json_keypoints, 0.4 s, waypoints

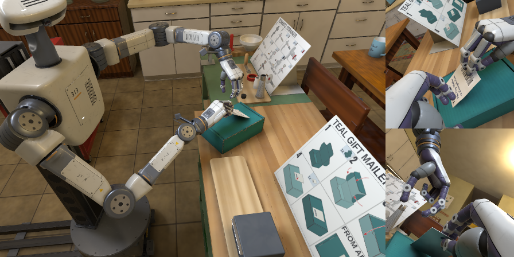R 635 145 139, 64 59 -50, 36 34 87, 0, tips 15 43 124, 23 53 126, 6 55 124, -10 42 56, -22 42 51. L 632 245 161, -7 -7 -99, -72 69 0, 40, tips 15 -20 124, 23 -74 125, 6 -75 125, -10 -40 67, -21 -39 60. Base. Camera 622 -670 763, -12 74 -66, 99 13 -4
{"right": {"points": [558.7, 74.9, 198.4, 631.8, 141.8, 130.0, 639.1, 148.6, 147.4], "thumb": [14.8, 43.0, 123.8], "index": [23.3, 53.5, 125.7], "middle": [6.3, 54.7, 124.5], "ring": [-10.2, 42.3, 56.2], "little": [-21.8, 41.5, 51.4]}, "left": {"points": [640.3, 254.0, 280.1, 610.1, 265.7, 160.8, 653.3, 224.4, 160.8], "thumb": [15.0, -19.8, 124.0], "index": [23.3, -74.3, 125.3], "middle": [6.5, -74.6, 125.4], "ring": [-9.9, -40.1, 66.6], "little": [-21.3, -39.3, 60.0]}, "base": [0.0, 0.0, 0.000]}

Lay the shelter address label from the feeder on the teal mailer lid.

{"right": {"points": [545.9, 63.5, 166.6, 619.0, 130.5, 98.3, 626.3, 137.3, 115.6], "thumb": [16.9, 51.0, 120.8], "index": [22.0, 47.4, 123.5], "middle": [5.9, 49.9, 122.0], "ring": [-10.2, 43.3, 55.2], "little": [-21.8, 41.5, 50.4]}, "left": {"points": [688.1, 203.9, 248.4, 658.3, 215.7, 129.0, 701.4, 174.5, 129.1], "thumb": [15.1, -19.1, 124.0], "index": [23.3, -74.5, 125.3], "ring": [-9.9, -40.0, 66.7], "little": [-21.1, -39.3, 60.1]}, "base": [0.1, 0.0, 0.000]}
